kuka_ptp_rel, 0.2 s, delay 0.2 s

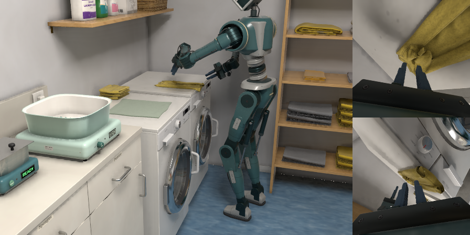R joints 67 31 -125 128 -20 -80 -130, 372 -44 68, 80 34 -49, -59 34 -73, 17. L joints 57 22 -66 88 34 -81 -71, 581 88 99, 50 0 -87, -68 62 -39, 25. Torso joints 479. Base. Camera -1025 2336 703, 54 -77 -32, -82 -57 0

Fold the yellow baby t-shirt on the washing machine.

R: PTP_REL {A1 0.57, A2 3.22, A3 3.00, A4 0.83, A5 3.16, A6 4.20, A7 4.81}
R: GRIP(20.5)
L: PTP_REL {A1 -0.74, A2 -0.18, A3 1.24, A4 -0.05, A5 -0.54, A6 0.50, A7 3.06}
